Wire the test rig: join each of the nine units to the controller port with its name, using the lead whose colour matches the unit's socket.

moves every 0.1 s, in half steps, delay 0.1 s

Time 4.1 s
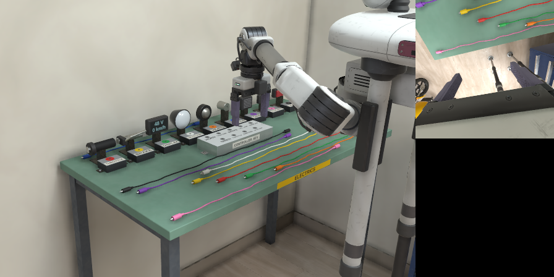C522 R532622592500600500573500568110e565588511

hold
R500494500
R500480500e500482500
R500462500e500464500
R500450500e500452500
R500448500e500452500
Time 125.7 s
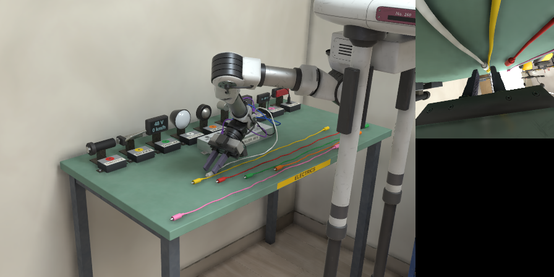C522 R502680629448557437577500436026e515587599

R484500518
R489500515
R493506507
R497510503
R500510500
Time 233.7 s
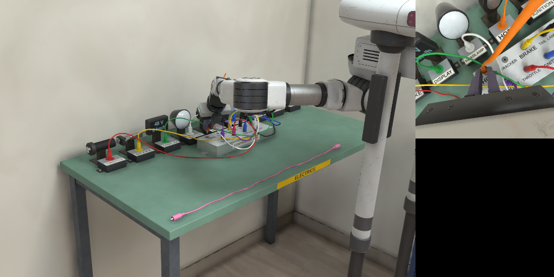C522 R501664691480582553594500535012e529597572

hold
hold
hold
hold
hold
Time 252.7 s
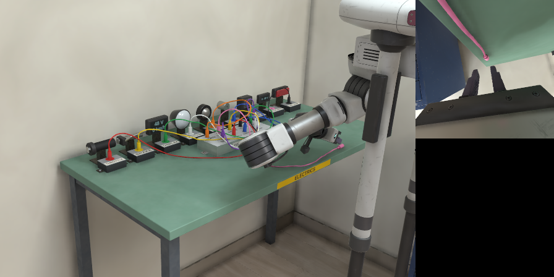C522 R620673683562551559431499573026e536636571

R525526534497490500500e554608515
R527528536499488501500e563606518
R525530532e561590516
R522530526e556570514
R515526516e543548507
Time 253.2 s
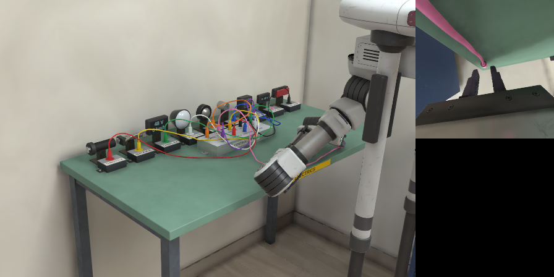C522 R626680691558552563427500568026e549659574

R510522510e531532502
R504512504e516516501
Re507506501
R501504501499500501474
hold
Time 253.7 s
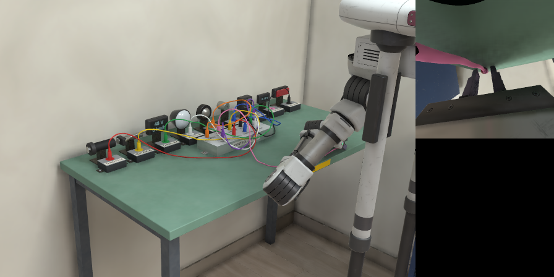C522 R627683692558552563427500568026e555666575

hold
hold
hold
hold
hold
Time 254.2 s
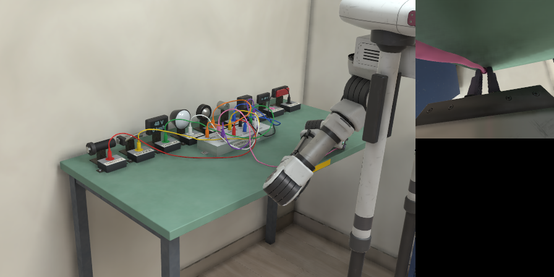C522 R628683692558552562427500568012e555666575

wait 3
R497482503e513512501
R496458507503500500500e526524505
R491430519511500500500e523524510
R486418530524500501500e508512518
R480412545537508507500e490500529
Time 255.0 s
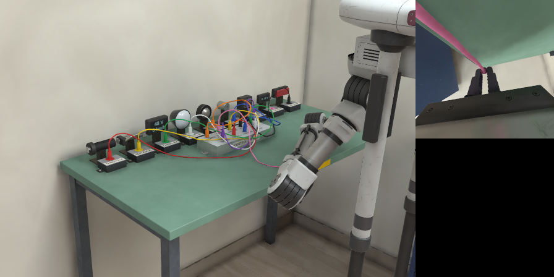C522 R627675694558551564427498568012e559670576

R476412555547514517500e477490539
R475422556550522525500e463478545
R475434550551524531500e453466544
R475444545549524538500
R475452542545524542500
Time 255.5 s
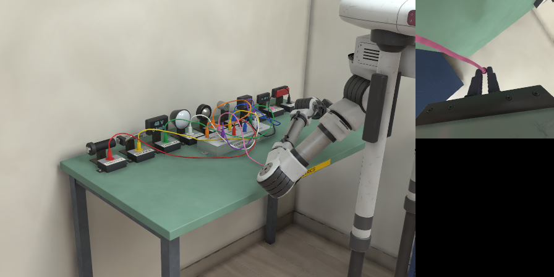C522 R621655707562534571440461570012e552666586

R476458540543522548500
R476462540540520551500
R475464542539516552500e456442547
R472468545537514554500e458438545
R471470549536512555500e465438547
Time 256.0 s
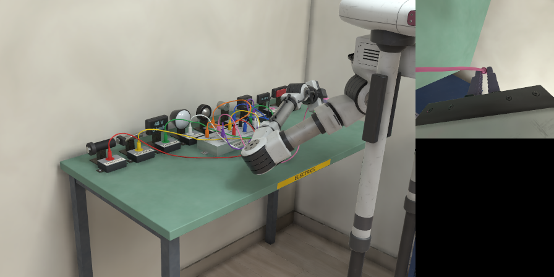C522 R615644717562533572479420556012e540653598

R468472555535510557500e472440548
R465474561533508558500e476440549
R461478568530504558500e479440552
R456484577525500559500e484440559
R453490582521498560500e490440564
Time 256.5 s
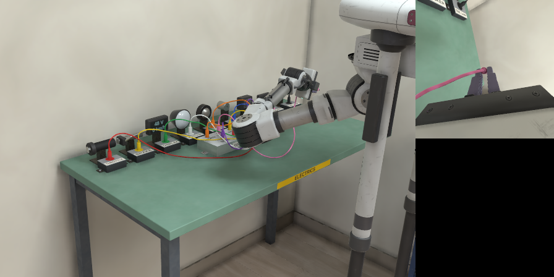C522 R606636734548540578532409526012e533637611

R451496591514494562500e497440574
R450500595506488561500e506436585
R450504601498484558500e516430597
R448506602491480554500e528420605
R450508601482476549500e541418609
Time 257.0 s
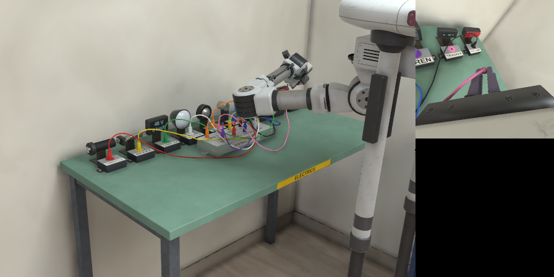C522 R594636758518552584572435524012e533620631

R448508597473472546500e558418614
R448512594465468541500e578422622
R448516588460466534500
R453528577460466525500
R457542564458466518500
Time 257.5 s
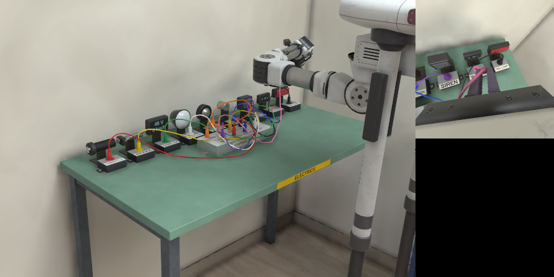C522 R583637780481569569580470552012e549601660

R463564545459468511500
R471590528462470506500
R479604511472478501500
R487600502483486501500e565538530
R492582500493492499500
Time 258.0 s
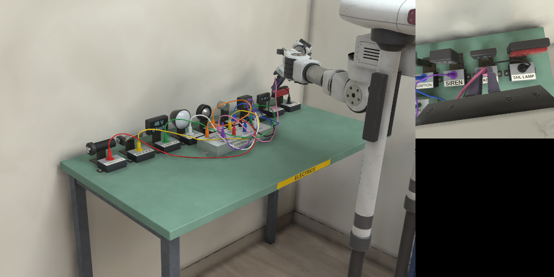C522 R574656792460585536565498576012e578604681

R497560500
R499536499
hold
hold
hold
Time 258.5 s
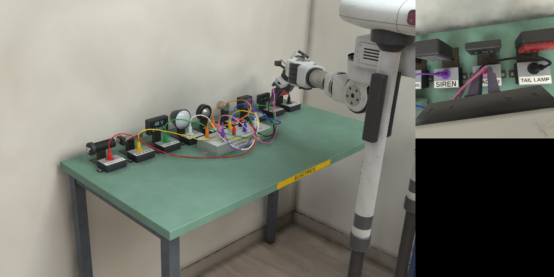C522 R573666792460585533563499578012e583609683

hold
hold
hold
hold
hold
